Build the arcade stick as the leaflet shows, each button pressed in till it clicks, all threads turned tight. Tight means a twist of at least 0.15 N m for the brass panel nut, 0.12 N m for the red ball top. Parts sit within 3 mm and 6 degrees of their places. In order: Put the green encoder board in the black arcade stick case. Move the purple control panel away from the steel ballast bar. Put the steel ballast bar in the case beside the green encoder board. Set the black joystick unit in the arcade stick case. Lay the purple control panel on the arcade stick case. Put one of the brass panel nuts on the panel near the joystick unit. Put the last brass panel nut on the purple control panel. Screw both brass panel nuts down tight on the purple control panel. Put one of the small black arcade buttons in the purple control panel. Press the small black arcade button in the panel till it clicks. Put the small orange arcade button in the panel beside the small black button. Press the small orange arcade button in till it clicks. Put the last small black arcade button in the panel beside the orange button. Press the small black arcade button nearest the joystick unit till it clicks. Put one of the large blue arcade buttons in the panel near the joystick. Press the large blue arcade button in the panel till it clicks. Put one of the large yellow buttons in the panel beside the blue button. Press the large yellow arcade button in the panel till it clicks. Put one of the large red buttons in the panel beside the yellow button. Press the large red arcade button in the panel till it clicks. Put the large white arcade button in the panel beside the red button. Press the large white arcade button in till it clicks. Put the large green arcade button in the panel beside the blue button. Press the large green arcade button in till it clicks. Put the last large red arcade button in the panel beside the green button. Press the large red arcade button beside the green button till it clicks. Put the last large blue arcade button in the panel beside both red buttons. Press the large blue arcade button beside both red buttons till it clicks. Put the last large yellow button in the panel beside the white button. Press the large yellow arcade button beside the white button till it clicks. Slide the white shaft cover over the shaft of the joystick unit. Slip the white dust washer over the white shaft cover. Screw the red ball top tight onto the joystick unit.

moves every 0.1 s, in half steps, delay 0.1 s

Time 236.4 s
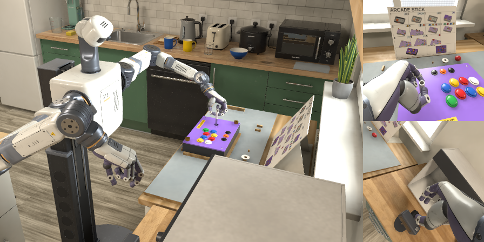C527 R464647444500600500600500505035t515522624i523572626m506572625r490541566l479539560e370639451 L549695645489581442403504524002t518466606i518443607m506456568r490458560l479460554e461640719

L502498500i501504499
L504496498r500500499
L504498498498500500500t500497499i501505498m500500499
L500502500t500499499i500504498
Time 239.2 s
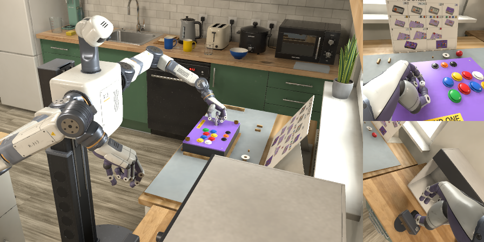C527 R464647444500600500600500505035t515522624i523572626m506572625r490541566l479539560e370639451 L548705645486579440403501524002t518467607i519443608m506456568r490458560l479460554e464642718

Lt500506500i499495499
L500496500t499515500i498482499m500500502r500500502l500500502
L502478498t498513500m500501504r500502503
L506458490502500500500m500501505r500502503
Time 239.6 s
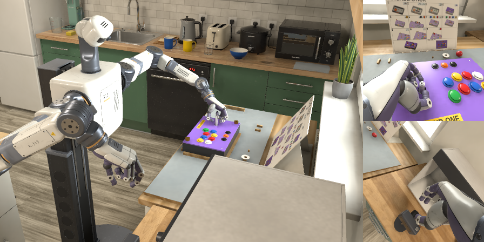C527 R464647444500600500600500504035t515522624i523572626m506572625r490541566l479539560e370639451 L548704645486579440403501524020t517478607i517431608m506456569r490459561l479460555e464642718

L519446465508502498500t499502499r500501503l500500502
L532452441516502496500t500500499m500500502
Re500502500 L547476415522502495500l500500502e577516466
L557504398526502495500m500500501r500500501e600518449
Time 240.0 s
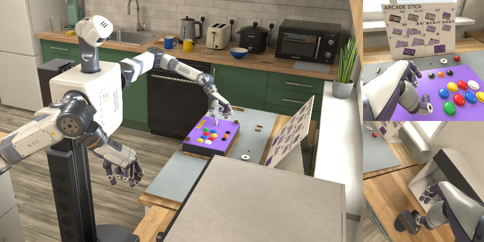C527 R463647444500600500600500504035t515522624i523572626m506572625r490541566l479539560e370639451 L553695637487583446403501525027t516483606i516423607m506457573r490460565l478460558e467643717

Re500500500 L561522390526504493500
L559526390528504491500
L559524392528502491500l501501501
L557526392528502491500
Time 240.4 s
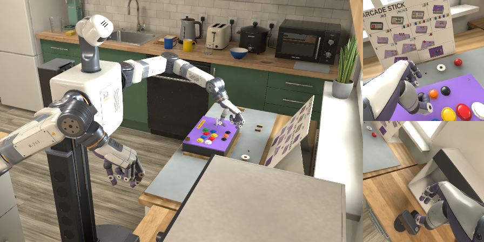C527 R464647443500600500600500504035t515522624i523572626m506572625r490541566l479539560e370640451 L563698620489591459404500528027t516483606i516423607m506457574r490460566l478460558e486646705

L559528392526502493500
L557532396526504493500
L547542413522502493500
L534552435518502493500
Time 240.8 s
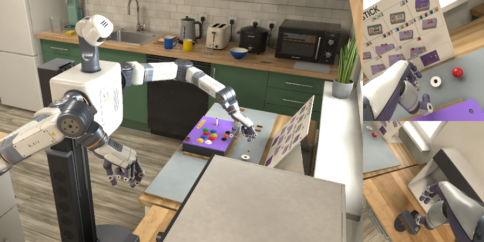C527 R464647443500600499600500504035t515522624i523572626m506572625r490541566l479539560e370640451 L575705597493597478405499530027t516483606i516423607m506457574r490460566l479461559e504649685

L517558467
L506552488
L500534502
L500514502
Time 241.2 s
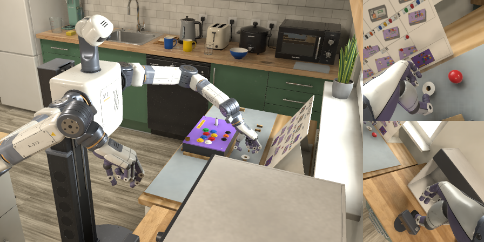C527 R464647443500600500600500505035t515522624i523572626m506572625r490541566l479539560e370640451 L578715591495599484405500530027t516483606i516423607m506457574r490460566l479461559e510653674

hold
hold
hold
L498510498
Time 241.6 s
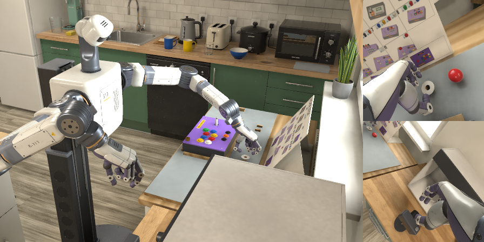C527 R464647443500600500600500504035t515522624i523572626m506572625r490541566l479539560e370640451 L579716591495599484405500530027t516483606i516423607m506457574r490460566l479461559e510654674

L498518496
L498526494
L498522496
L498516498
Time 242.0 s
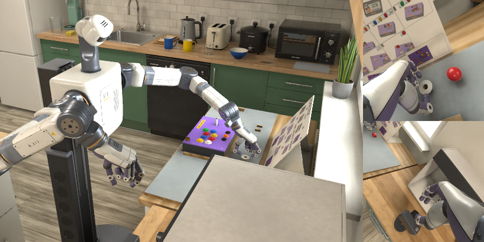C527 R464647444500600500600500504035t515522624i523572626m506572625r490541566l479539560e370640451 L578718591495599484405500530027t516483606i516423607m506457574r490460566l479461559e510656673

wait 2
L500500500
hold
Lt501495500i501505500
hold
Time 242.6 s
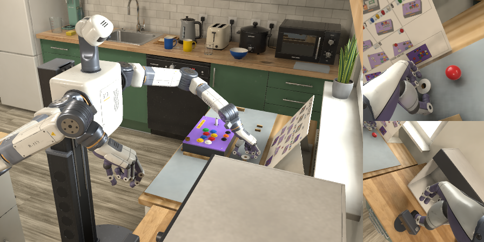C527 R464647444500600500600500504035t515522624i523572626m506572625r490541566l479539560e370640451 L578721590495599484405500530027t516483606i516423607m506457574r490460566l479461559e510657673

Li500505500
Lt500498500i500505500
Li500505500
Lt500501500i501505500
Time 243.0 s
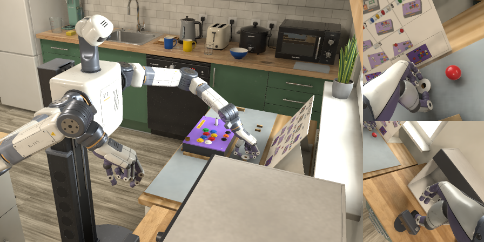C527 R464647444500600500600500504035t515522624i523572626m506572625r490541566l479539560e370640451 L578721590495599484405500530019t517478607i517430607m506457574r490460566l479461559e510657673

Li500501499
Lt500497499i500502499m500500497r500500498l500500498
Lr500500497
Lt500496499i501504499m500500497l501500497
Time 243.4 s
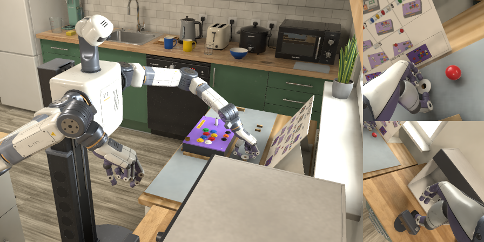C527 R464647444500600500600500505035t515522624i523572626m506572625r490541566l479539560e370640451 L578721590495599484405500530019t517478607i517431607m506457573r490460565l479461558e510657673

Li501505499m500500497r500500497
Lm500500497r500500497l501500498
Lm500500497r500500497l500500498
L500500500e502492500
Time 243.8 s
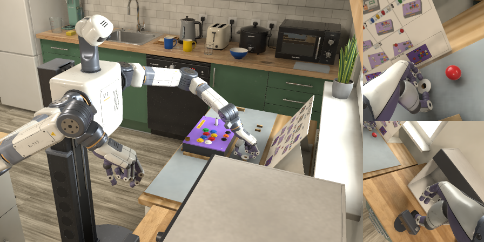C527 R464647444500600500600500505035t515522624i523572626m506572625r490541566l479539560e370640451 L578720590495598484405500530019t517478607i517431608m506457569r491460561l479461555e510657673

L500492500m500500497r500499498l500499498
L500482500
L500470500
L500462502m500499499r499499499l500499499
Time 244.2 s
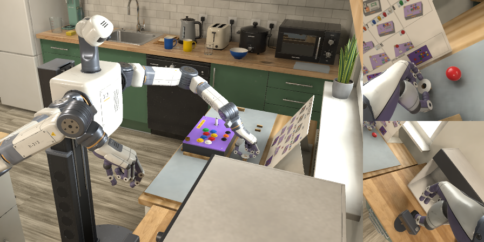C527 R464647443500600500600500504035t515522624i523572626m506572625r490541566l479539560e370640451 L578718590495598484405500530019t517478607i517431608m506457566r491460559l479460553e510655673

L494450512500504500500
L485442528500510500500
L472444557500520500500r500499499
L458454579500530500500
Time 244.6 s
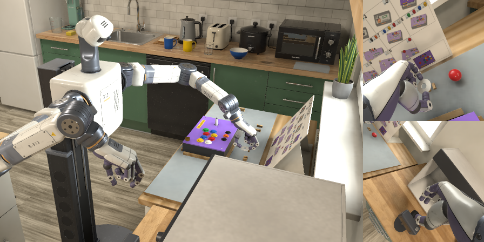C527 R464647443500600500600500505035t515522624i523572626m506572625r490541566l479539560e370640451 L576709594494599484406500534020t517478607i517431608m506456565r490459558l479459553e509651677

L453462594500534500500
L451464596500536500500
L449468598500536502500
L449468598500538502500
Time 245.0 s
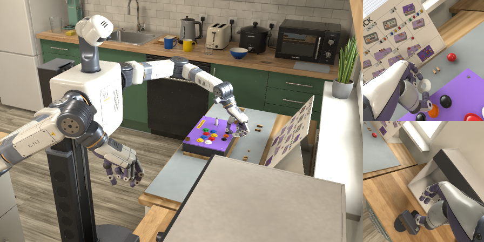C527 R464647444500600500600500505035t515522624i523572626m506572625r490541566l479539560e370640451 L567701611492599486416501554020t517478607i517431608m506456565r490458558l479459552e499647693

L449470598500538502500
L451470598500536502500
L449470598500536502500
L451472594500536500500
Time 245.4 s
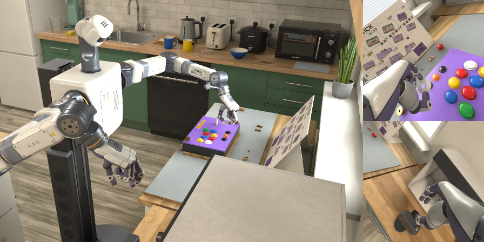C527 R464647444500600500600500504035t515522624i523572626m506572625r490541566l479539560e370640451 L557695631488599488431500573020t517478607i517431608m506456565r490458558l479459552e486645705

L456484581500532500500
L466498567500526502500
L481516539
L492528516500506502500
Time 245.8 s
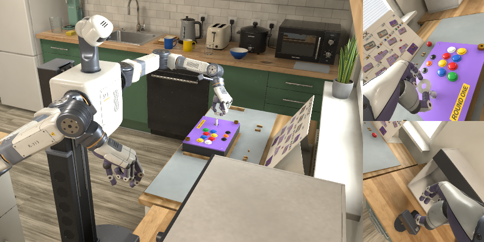C527 R463647444500600500600500504035t515522624i523572626m506572625r490541566l479539560e370640451 L549692645486599491447501585020t517478607i517431608m506456565r490458558l479459552e476643712

L498524502
hold
L500502500
hold
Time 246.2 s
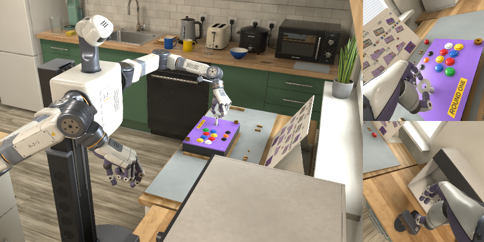C527 R464647443500600500600500504035t515522624i523572626m506572625r490541566l479539560e370640451 L549696646485598491448500585020t517478607i517431608m506456565r490458558l479459552e475644713

hold
L500508500500500498500
L500516500
L500522500
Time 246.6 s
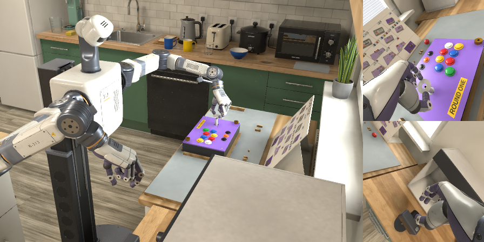C527 R464647444500600500600500504035t515522624i523572626m506572625r490541566l479539560e370640451 L549696646486599491448500585020t517478607i517431608m506456565r490458558l479459552e475644713

L500520500
L500520500
L500518500
L500512500
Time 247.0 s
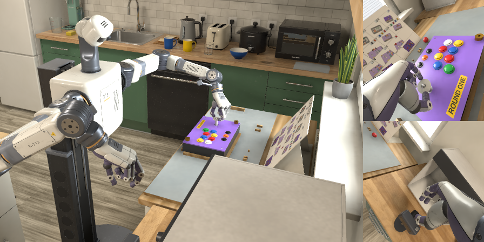C527 R464647444500600500600500505035t515522624i523572626m506572625r490541566l479539560e370640451 L549701647486599491448501585020t517478607i517431608m506456565r490458558l479459552e475644713

hold
hold
L500508500
L500516500498500500500
L498522500
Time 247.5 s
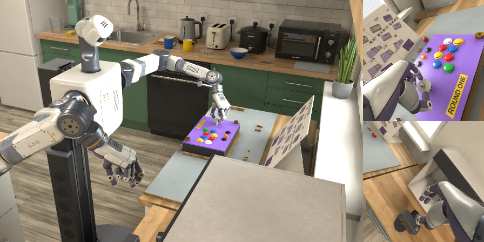C527 R464647444500600500600500505035t515522624i523572626m506572625r490541566l479539560e370640451 L549702647486599491448501585020t517478607i517431608m506456565r490458558l479459552e475645713

L500520500
hold
Lt501497499r500499500
L500500500
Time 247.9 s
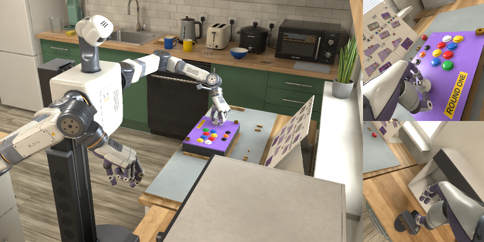C527 R464647444500600500600500504035t515522624i523572626m506572625r490541566l479539560e370640451 L549706646486598490448501585020t517478607i517431608m506456565r490458558l479459552e475645712

hold
hold
L500498500t500498499i500503499
Lt499500500i500501500
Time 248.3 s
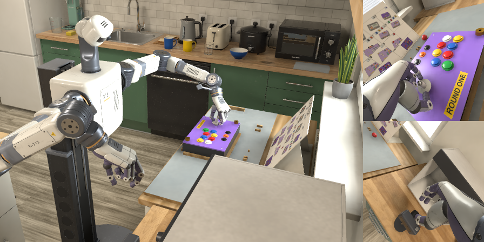C527 R464647444500600500600500504035t515522624i523572626m506572625r490541566l479539560e370640451 L549706646486598490448501585020t517478607i517431608m506456565r490458558l479459552e475645712

Lt500502500i500498500
Lt500505500i500495500
Lt499506500i499492500m500500502r500501502l500500502
L500498500t499503500i499495500m500501505l500500503
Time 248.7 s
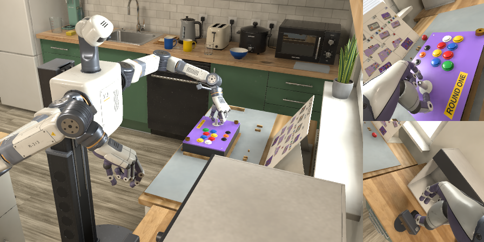C527 R464647444500600500600500504035t515522624i523572626m506572625r490541566l479539560e370640451 L549706646486599490448501585025t517481607i517427608m506456565r490458558l479459553e475645713

L500490500t499501499m500500506r500503504l500500503
L500480500i500500499m500500506r500503504l500500503
L500476500m500500504l501502503
L500478500m500500503r500500502l501502503
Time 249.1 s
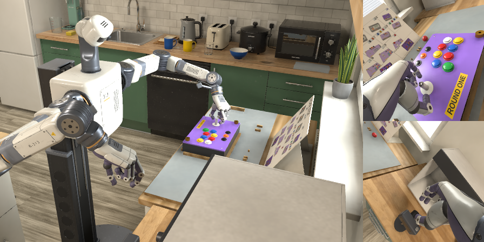C527 R464647444500600500600500504035t515522624i523572626m506572625r490541566l479539560e370640451 L549703646486598490448501585028t516483607i516424608m506456572r490461562l478459556e475645713

L500486500
Lr500499501l500500502
Lr500499501l500500501
Lr500499501
Lr500499501
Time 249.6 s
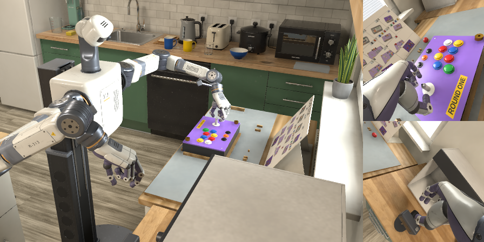C527 R464647444500600500600500504035t515522624i523572626m506572625r490541566l479539560e370640451 L549701646486599490448501585028t516483606i516424607m506456574r491460565l479461560e475645713

Lt500500501i500499502m500500501
Lt501504508i500493510m499499512
Lt503513515i502482516m498490532
Lt499523515i504475513m499461546
Lt500524508i507480506m501441537r500500501
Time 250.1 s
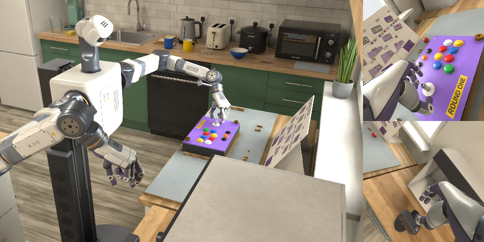C527 R464647444500600500600500505035t515522624i523572626m506572625r490541566l479539560e370640451 L549701646486599490448501585045t518491618i517410622m505452598r491460565l479461560e475645713

Lt498515502m502454519
Lt499507500i504497500m502472503
hold
Lt499501500m500495499
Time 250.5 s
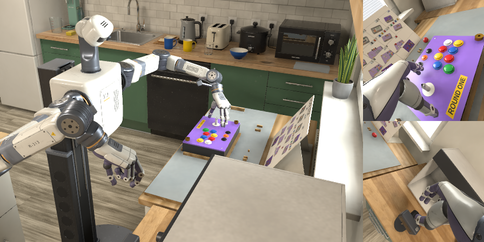C527 R464647444500600500600500504035t515522624i523572626m506572625r490541566l479539560e370640451 L549701646486598490448501585096t516511623i523394624m506399626r491460566l479461560e475645713

hold
L500490500t499486501i500512501m500511499
L500470500t500489501
L504448490t500486500i500513500m500512500
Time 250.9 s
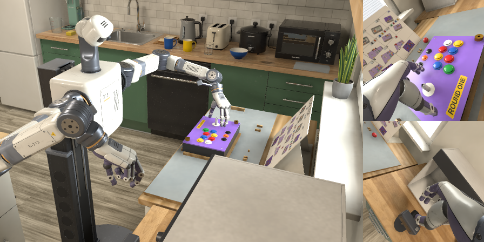C527 R464647444500600500600500504035t515522624i523572626m506572625r490541566l479539560e370640451 L549700646486598490448501585088t515504624i524402626m507400625r491460566l479461560e475644713

L507432472502500498500t500489500i500511500m500513500
L516442443502498496500t500487500i500512500m500512500e533490483
L523468417504498496500t500492500i500511500m500512500e551494470
L529500399504498496500t500495500i500505500m500505500e565498458
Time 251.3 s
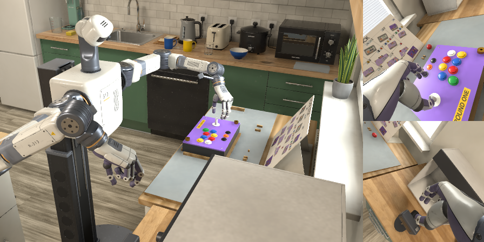C527 R463647444500600500600500505035t515522624i523572626m506572625r490541566l479539560e370640451 L551689640488599491447502585058t515490624i524417625m506416625r491460566l479461560e477643712

L533516391504498494500t500496500i500503500m500504500
L535522391504498494500t500496500i500502500m500501500r500500499l500500499
L533524391504498494500t500498500m500502500r499500500l501500500
L531524391504496494500t500498500i500502500m500502500r500500499l500500499
